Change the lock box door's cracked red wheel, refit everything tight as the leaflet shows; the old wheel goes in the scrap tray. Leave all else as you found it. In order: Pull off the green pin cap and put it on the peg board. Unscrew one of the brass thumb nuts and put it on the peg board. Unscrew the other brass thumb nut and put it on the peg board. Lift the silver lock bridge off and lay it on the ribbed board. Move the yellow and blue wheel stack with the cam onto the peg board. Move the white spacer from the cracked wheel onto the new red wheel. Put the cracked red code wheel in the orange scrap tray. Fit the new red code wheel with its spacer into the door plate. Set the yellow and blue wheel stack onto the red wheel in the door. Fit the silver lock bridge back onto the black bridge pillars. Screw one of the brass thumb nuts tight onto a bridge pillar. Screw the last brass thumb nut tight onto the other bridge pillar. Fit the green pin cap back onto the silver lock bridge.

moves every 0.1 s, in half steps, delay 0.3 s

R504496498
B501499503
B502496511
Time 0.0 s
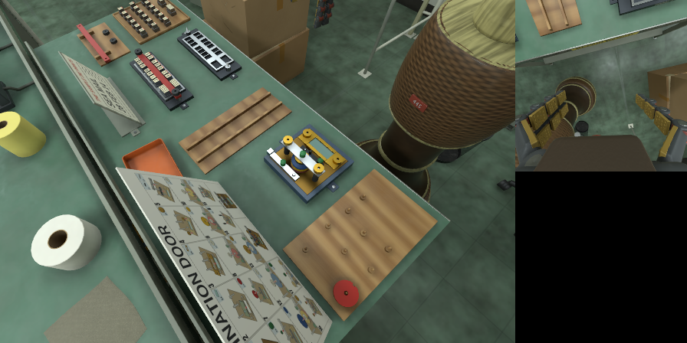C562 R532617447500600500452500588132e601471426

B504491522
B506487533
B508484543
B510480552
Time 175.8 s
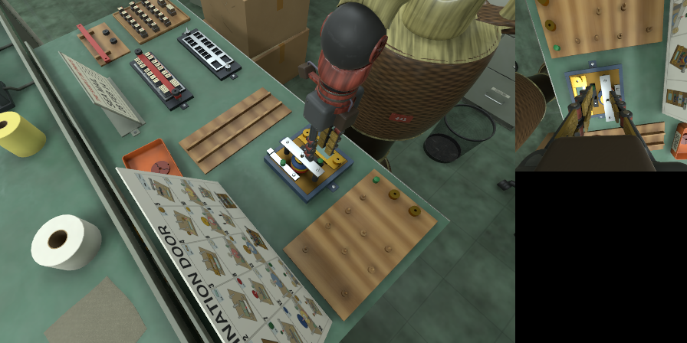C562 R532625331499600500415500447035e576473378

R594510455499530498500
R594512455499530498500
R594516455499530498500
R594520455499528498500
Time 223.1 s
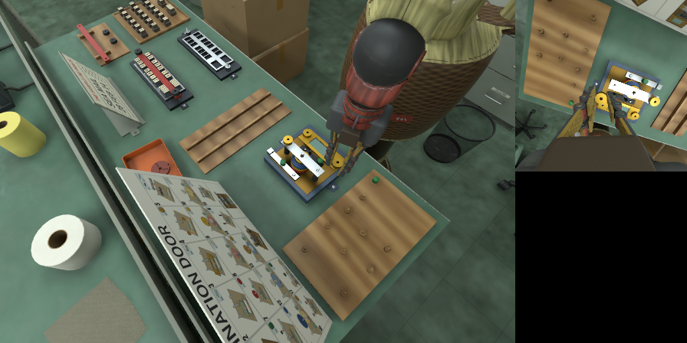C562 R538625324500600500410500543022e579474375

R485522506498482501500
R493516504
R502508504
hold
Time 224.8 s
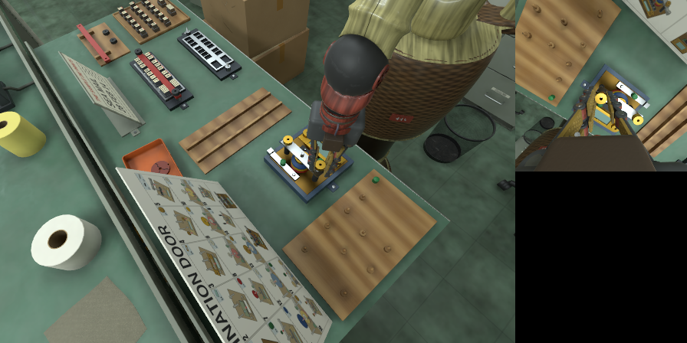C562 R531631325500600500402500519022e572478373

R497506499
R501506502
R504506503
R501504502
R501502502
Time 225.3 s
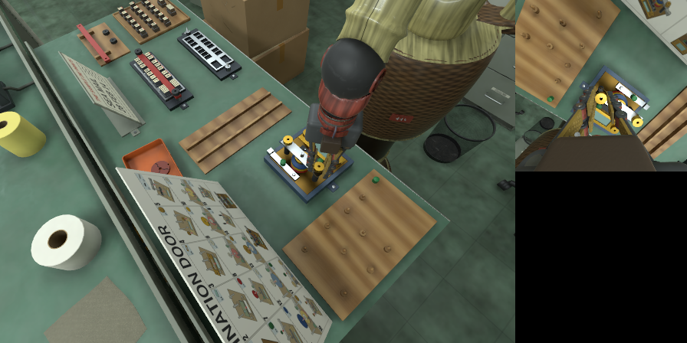C562 R530632325500600500402500519022e571479372

hold
hold
R501502502500542500500
R501502502500586500500
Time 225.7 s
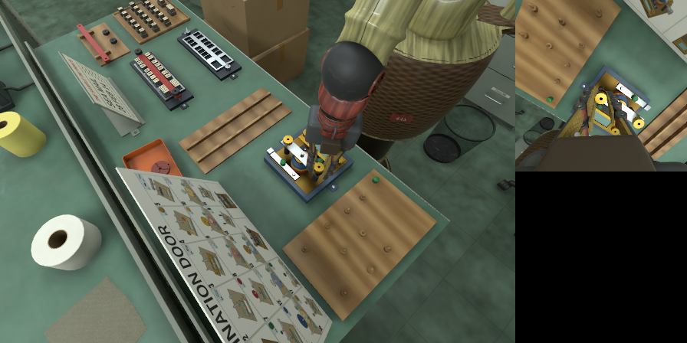C562 R530633325500600500402500520022e571479372

R501502502500602500500
R503502501501602502500
R503502501501602502500
R503502501500602500500
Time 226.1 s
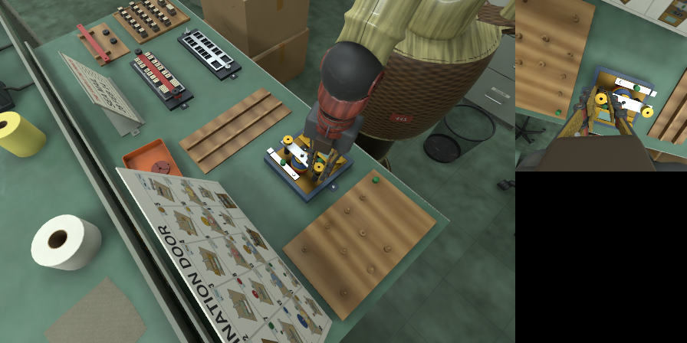C562 R530633325500600500423500564022e571479372

R504502500498602501500
R504502498498602501500
R504502498500602500500
R504502498498604501500
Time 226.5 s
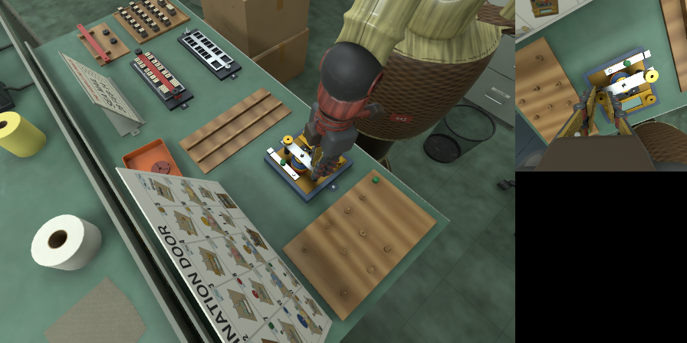C562 R530633325500600501489499599022e571479371

R504502498498604501500
R503502496500602500500
R503502496498602501500
R502502495499602503500
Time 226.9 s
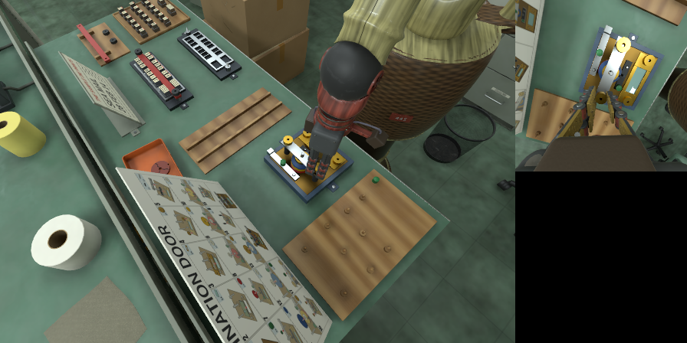C562 R530633325500600501554499584022e571480371

R502502495499602503500
R502502495498604501500
R500502496498604501500
R499502494498596501510
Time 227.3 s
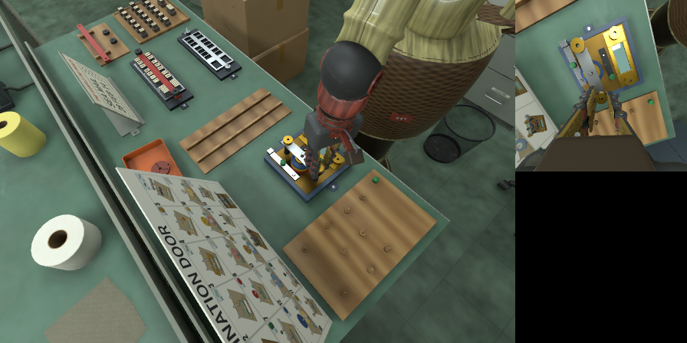C562 R530633326500600501597500524022e571480371

R499502494498560501500
hold
hold
hold
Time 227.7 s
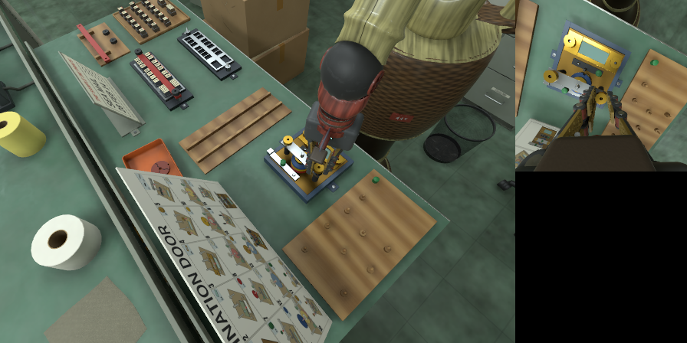C562 R531633326501600501589500455022e571480371

hold
R503496505498498501500
R504494507498484501500
R503490505500466500500
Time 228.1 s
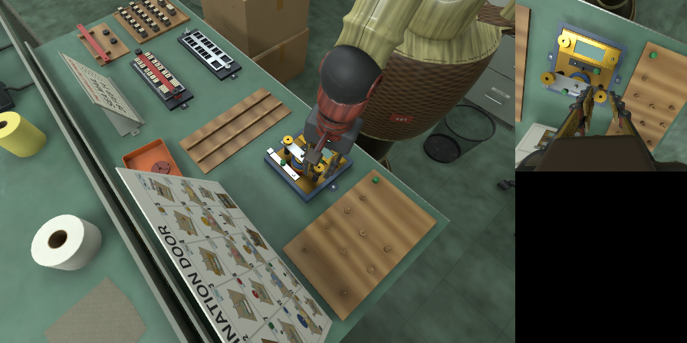C562 R530634324500600500588500452032e571480371

R504490503500436500500
R503494501500406500500
R504498503500394500500
R502498504500392500500
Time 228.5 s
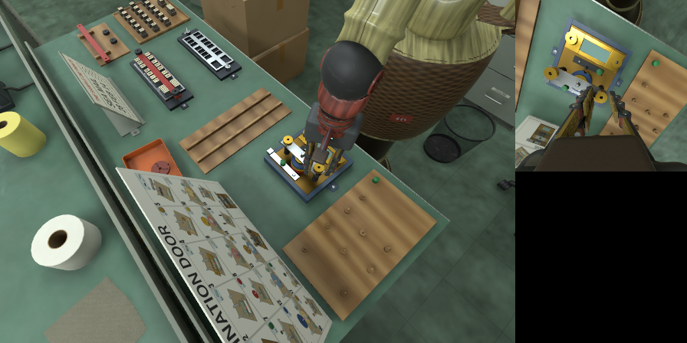C562 R530633325500600500595500469032e571479372

R501496502500392500500
R501496502500394500500
R503496501500394500500
R504496503500392500500
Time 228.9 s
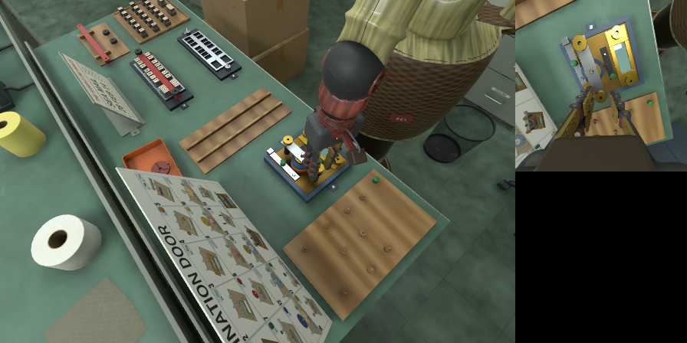C562 R530633325500600501584500555032e571479372

R503496501500392500500
R501498502500392500500
R501498502500392500500
R501496502500392500500
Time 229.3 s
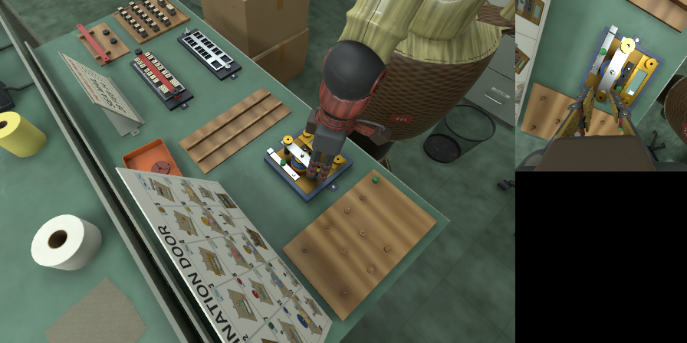C562 R530633325499600501528500596032e572479372

R501496502500392500500
R502496504500392500500
R504498503500394500500
R503496501500394500500
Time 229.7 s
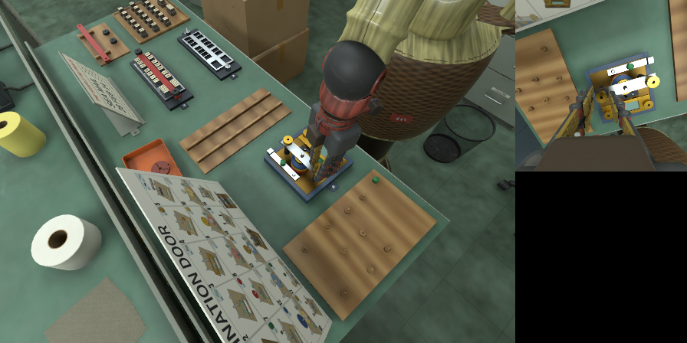C562 R530633325499600500449499586032e572479372

R503496501500392500500
R501496502500392500500
R501498502500392500500
R503498501500392500500
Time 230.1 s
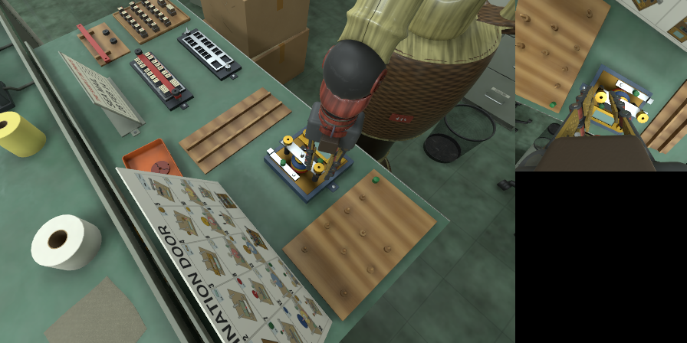C562 R530633325499600500401499512032e572479372

R503496501500392500500
R503496501500392500500
R501496502500392500500
R502498504500392500500
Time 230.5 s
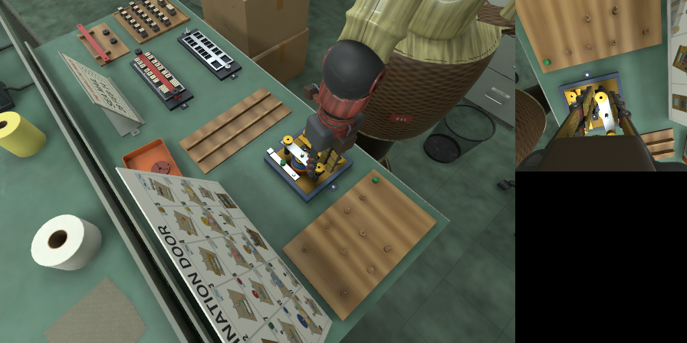C562 R530633325500600500424500436032e571479372

R503498501500394500500
R503498501500394500500
R503496501500394500500
R502496504500402500468
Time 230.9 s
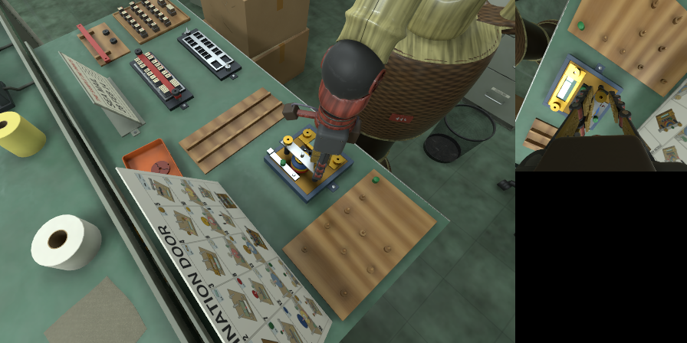C562 R530633325500600500494500400032e571479372

R502496504500438500500
R501496502500476500500
hold
R503498501
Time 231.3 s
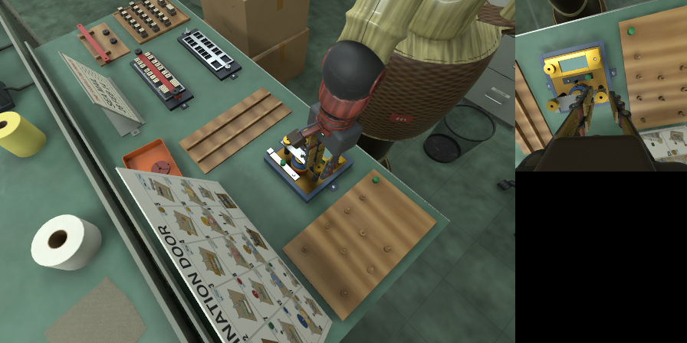C562 R530633325500600501557501418032e571479372

hold
hold
hold
hold
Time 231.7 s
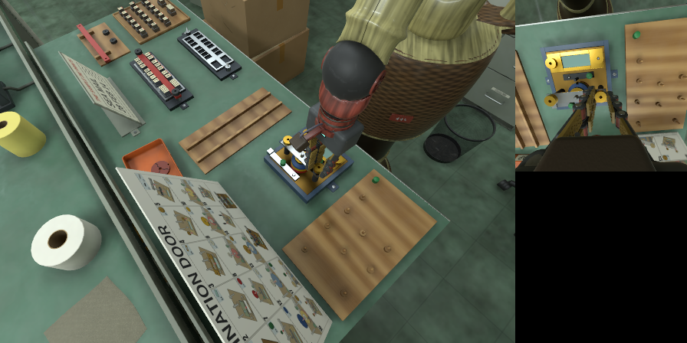C562 R530633325500600501559501419023e571479372

R502498504500544500500
R502498504500586500500
R502498504500600500500
R502498504500602500500
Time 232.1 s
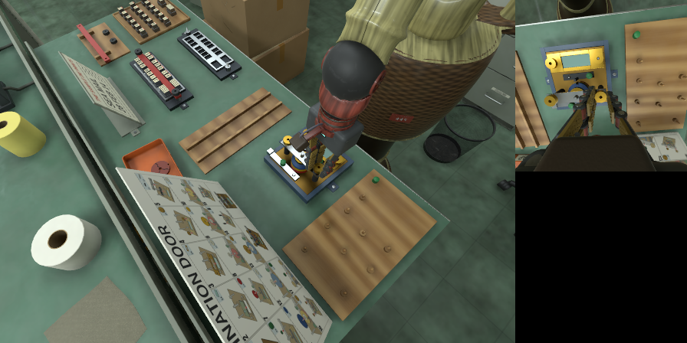C562 R530633325500600500555500417022e571479372

R504498503500604500500
R504498503500604500500
R504498503500602500500
R504498503501602502500
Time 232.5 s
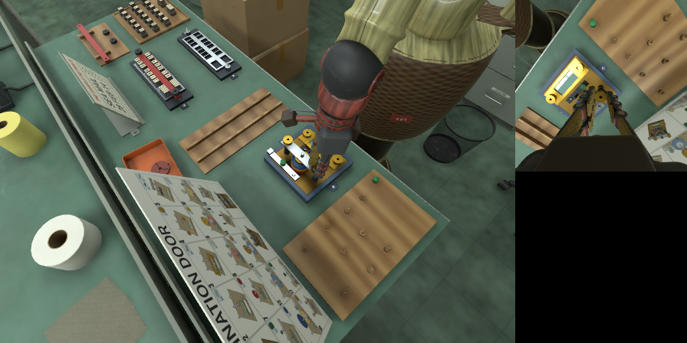C562 R530633325500600500473500404022e571479372

R504498503501604502500
R504498503500604500500
R503498501500602500500
R503498501500602500500
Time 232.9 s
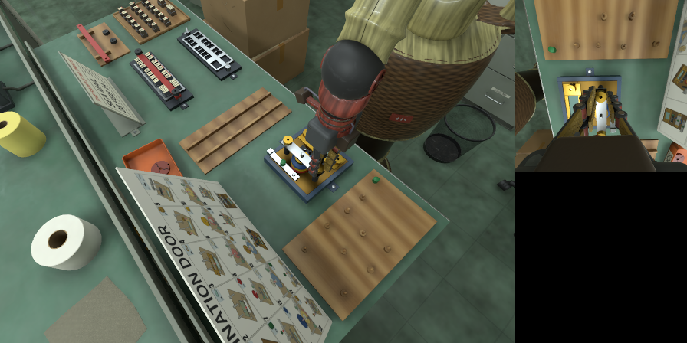C562 R530633325499600500419500442022e571479372

R503498501500602500500
R503498501500604500500
R503498501498604501500
R503498501501602502500
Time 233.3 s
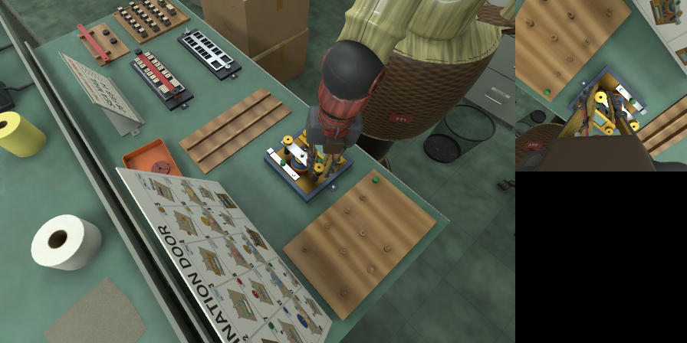C562 R530633325500600501403500525022e571479372

R503498501501602502500
R502498499500604500500
R502498499500604500500
R502498499499602503500
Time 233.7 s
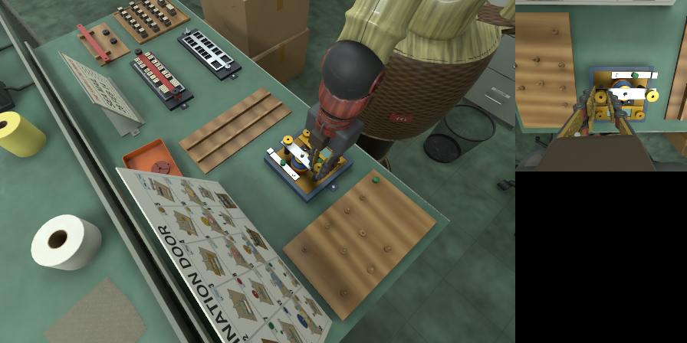C562 R530633325500600501449499586022e571479372

R502498499499602503500
R500498500500602500500
R500498500500604500500
R500498500501604502500
